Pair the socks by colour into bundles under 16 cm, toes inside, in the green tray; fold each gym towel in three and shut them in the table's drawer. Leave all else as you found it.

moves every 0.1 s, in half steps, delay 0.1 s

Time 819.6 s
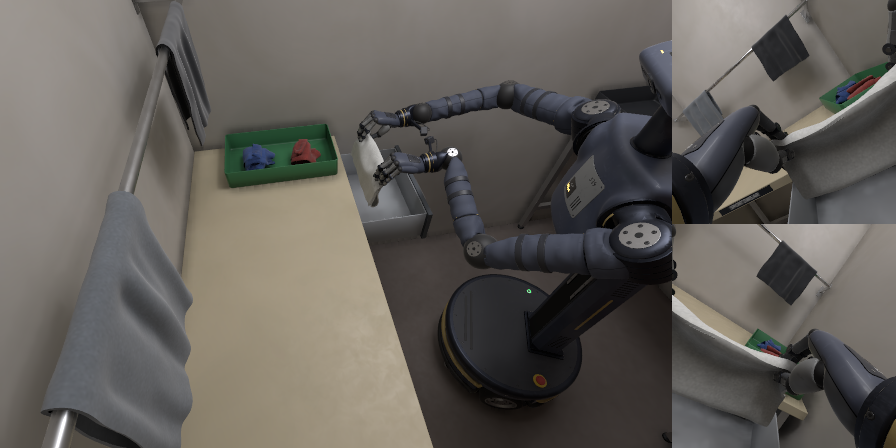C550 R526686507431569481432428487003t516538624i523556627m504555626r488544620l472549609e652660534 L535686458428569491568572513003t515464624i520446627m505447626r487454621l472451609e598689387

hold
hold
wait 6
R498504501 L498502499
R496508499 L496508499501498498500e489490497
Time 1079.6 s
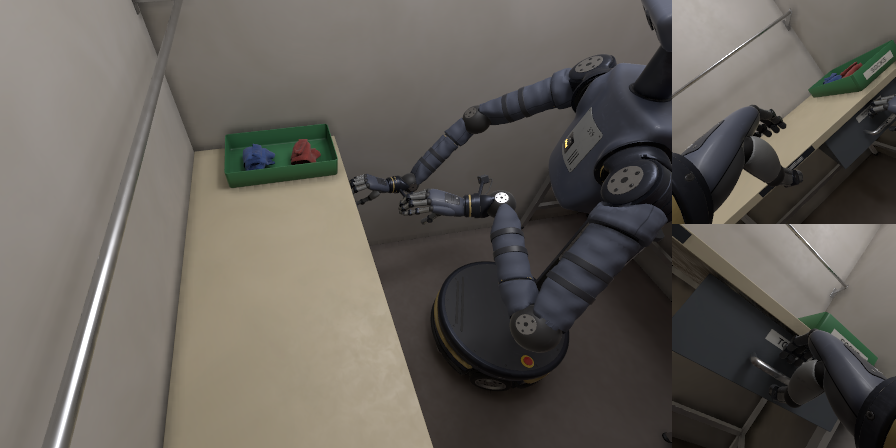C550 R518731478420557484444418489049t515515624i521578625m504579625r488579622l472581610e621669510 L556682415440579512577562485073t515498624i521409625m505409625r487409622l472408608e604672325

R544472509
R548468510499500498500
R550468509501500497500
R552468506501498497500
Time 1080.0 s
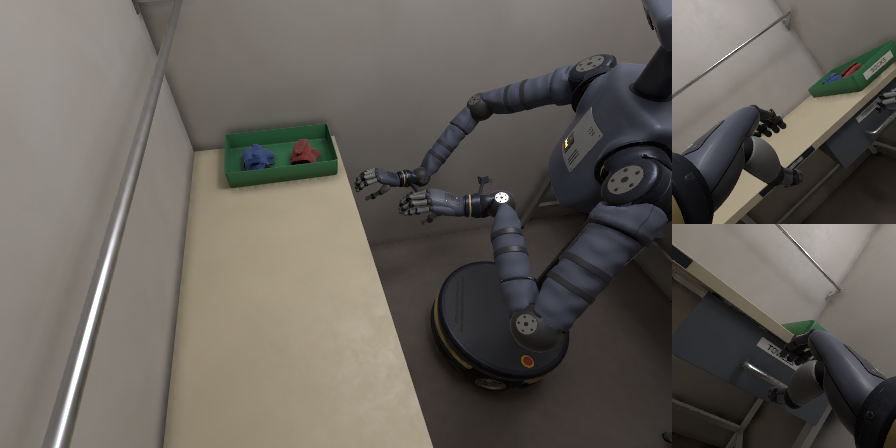C550 R528725480420558485443419489052t515513624i521580625m504580625r488581622l472583610e627664523 L556682416440579512577562485073t515498624i521409625m505409625r487409622l472408608e604672325

R552468506
R549466505499500498500
R550466502500500496500
R550466502e529472538
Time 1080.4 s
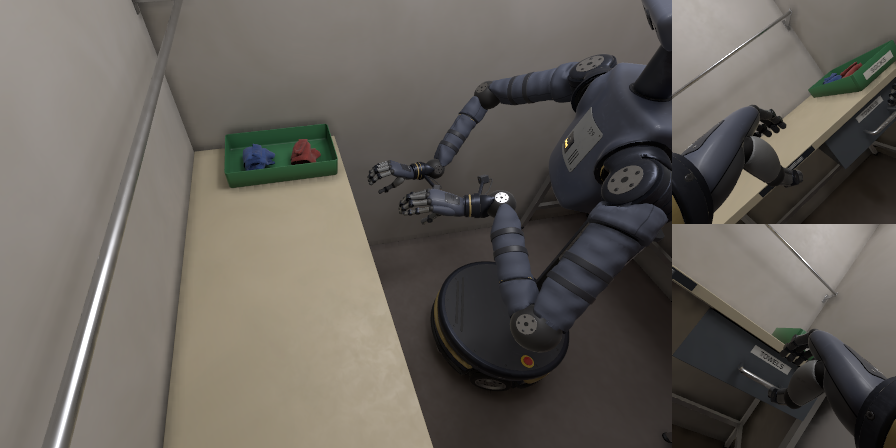C550 R540717481421560485441420489052t515513624i521580625m504580625r488581622l472583610e635660534 L556682416440579512577562485073t515498624i521409625m505409625r487409622l472408608e604672325

R549466501501500497500
R549466499500500496500
R549466499
R549466499499498498500
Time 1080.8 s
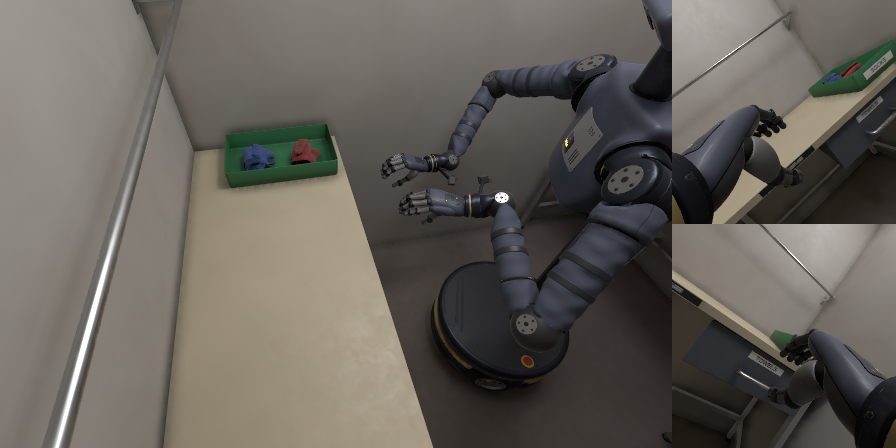C550 R551710481423563486439422488052t515513624i521580625m504580625r488581622l472583610e642654542 L556682416440579512577562485073t515498624i521409625m505409625r487409622l472408608e604672325

R544468496
R537472497501500497500e520480518
R525482497
R514490497499500498500
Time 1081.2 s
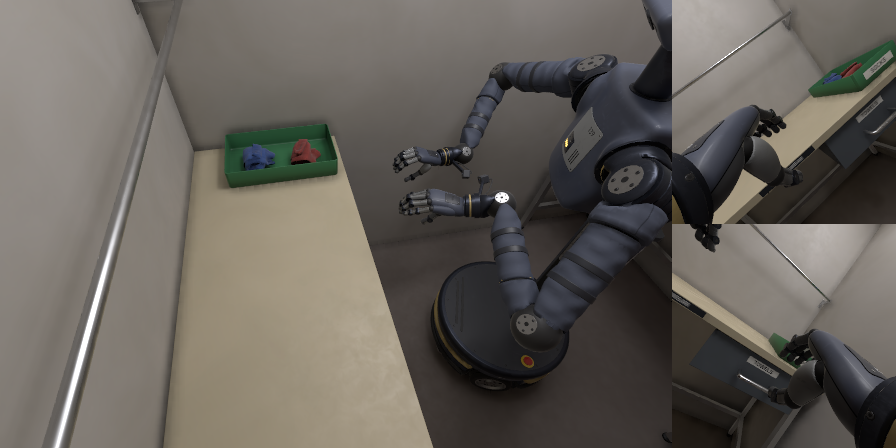C550 R560703480424564486437423488052t515513624i521580625m504580625r488581622l472583610e648650547 L556682416440579512577562485073t515498624i521409625m505409625r487409622l472408608e604672325

R506494500
hold
hold
hold
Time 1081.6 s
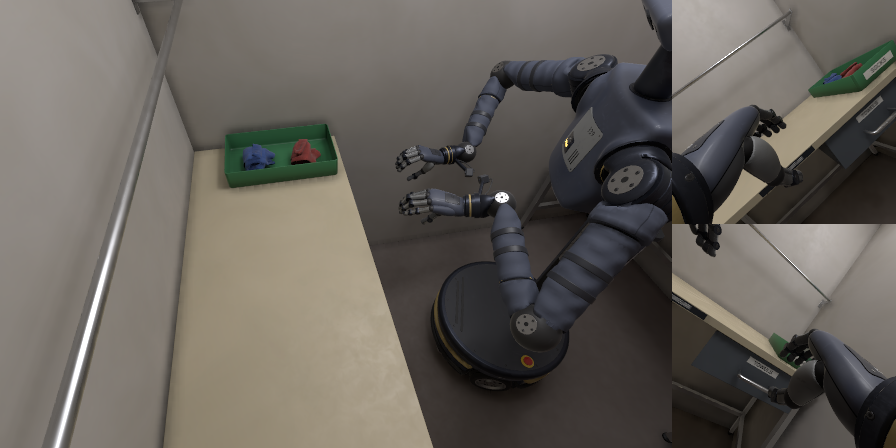C550 R561702480425564486437423488052t515513624i521580625m504580625r488581622l472583610e650649548 L556682416440579512577562485073t515498624i521409625m505409625r487409622l472408608e604672325

hold
hold
hold
hold
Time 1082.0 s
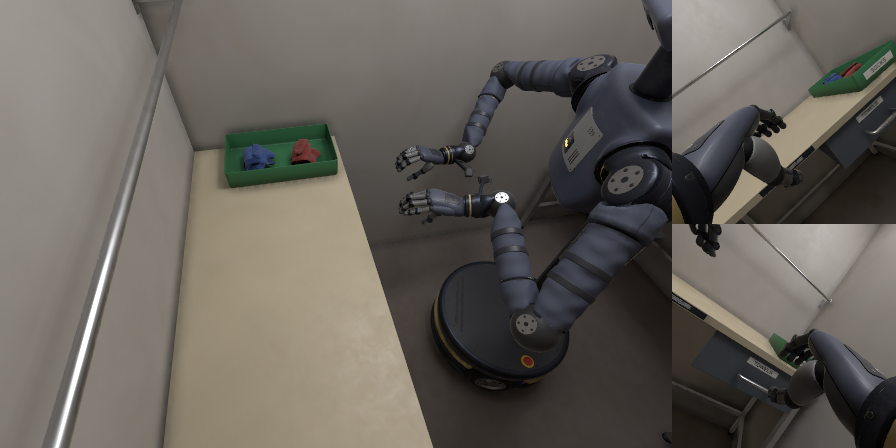C550 R561702480425564486437423488052t515513624i521580625m504580625r488581622l472583610e650649548 L556682416440579512577562485073t515498624i521409625m505409625r487409622l472408608e604672325

hold
hold
hold
hold
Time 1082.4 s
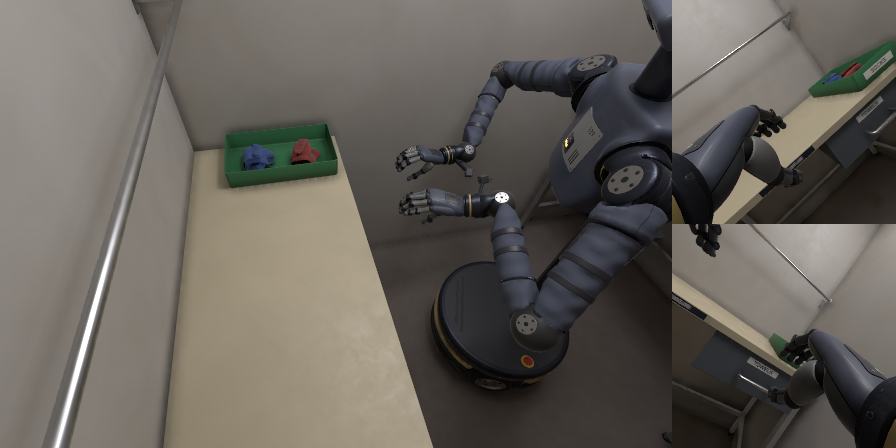C550 R561702480425564486437423488052t515513624i521580625m504580625r488581622l472583610e650649548 L556682416440579512577562485073t515498624i521409625m505409625r487409622l472408608e604672325

done
